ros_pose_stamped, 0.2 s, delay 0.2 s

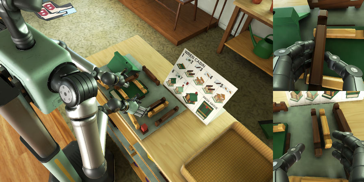R 421 -279 117, 74 -27 -62, -31 -95 5, 55, tips 0 -37 145, 23 36 147, 0 36 146, -23 36 146. L 517 -54 95, 68 5 -74, -18 -96 -23, 16, tips 0 17 144, 23 -17 146, 0 -17 146, -23 -16 146. Base. Camera -156 -684 1181, 48 38 -79, 64 -77 2
right_pose: {position: {x: 0.4207, y: -0.2786, z: 0.1173}, orientation: {x: 0.891, y: -0.129, z: 0.427, w: 0.090}}
right_gripper: {position: 0.0549}
right_thumb: {thumb_x: 0.0000, thumb_y: -0.0371, thumb_z: 0.1446}
right_index: {index_x: 0.0230, index_y: 0.0356, index_z: 0.1467}
right_middle: {middle_x: 0.0000, middle_y: 0.0355, middle_z: 0.1463}
right_ring: {ring_x: -0.0230, ring_y: 0.0356, ring_z: 0.1465}
left_pose: {position: {x: 0.5168, y: -0.0535, z: 0.0946}, orientation: {x: -0.923, y: 0.125, z: -0.355, w: 0.075}}
left_gripper: {position: 0.0162}
left_thumb: {thumb_x: 0.0000, thumb_y: 0.0174, thumb_z: 0.1443}
left_index: {index_x: 0.0230, index_y: -0.0165, index_z: 0.1462}
left_middle: {middle_x: 0.0000, middle_y: -0.0166, middle_z: 0.1464}
left_ring: {ring_x: -0.0230, ring_y: -0.0165, ring_z: 0.1463}
base: {forward: 0.0000, left: 0.0000, turn_left: 0.000}

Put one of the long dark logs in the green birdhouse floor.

right_pose: {position: {x: 0.4208, y: -0.2779, z: 0.1173}, orientation: {x: 0.891, y: -0.129, z: 0.427, w: 0.090}}
right_gripper: {position: 0.0560}
right_thumb: {thumb_x: 0.0000, thumb_y: -0.0383, thumb_z: 0.1447}
right_index: {index_x: 0.0230, index_y: 0.0360, index_z: 0.1468}
right_middle: {middle_x: 0.0000, middle_y: 0.0360, middle_z: 0.1463}
right_ring: {ring_x: -0.0230, ring_y: 0.0361, ring_z: 0.1465}
left_pose: {position: {x: 0.5189, y: -0.0520, z: 0.0938}, orientation: {x: -0.921, y: 0.127, z: -0.360, w: 0.081}}
left_gripper: {position: 0.0015}
left_thumb: {thumb_x: 0.0000, thumb_y: -0.0038, thumb_z: 0.1351}
left_index: {index_x: 0.0230, index_y: -0.0055, index_z: 0.1423}
left_middle: {middle_x: 0.0000, middle_y: -0.0037, middle_z: 0.1415}
left_ring: {ring_x: -0.0230, ring_y: -0.0037, ring_z: 0.1415}
base: {forward: 0.0001, left: -0.0002, turn_left: 0.000}
